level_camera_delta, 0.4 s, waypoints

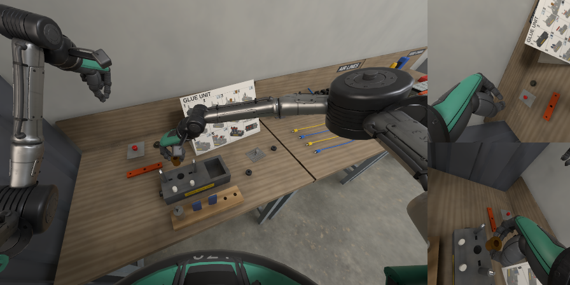R -143 460 348, 1 100 1, -95 1 30, 27, tips 15 23 124, 24 66 126, 6 65 126, -10 43 56, -22 42 51. L -336 256 428, -26 97 3, -10 0 -99, 0, tips 15 -38 124, 16 -56 125, 7 -43 75, -10 -40 66, -22 -39 60. Base. Head -2 47. Camera 657, 0 74 68, 100 0 0

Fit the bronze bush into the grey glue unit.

R499564499500500500485t501514497i499492498m500495498r501499500l501499501 L501500500501500500500t500499500i500500500m500500499r501500500l501501500 B500500500
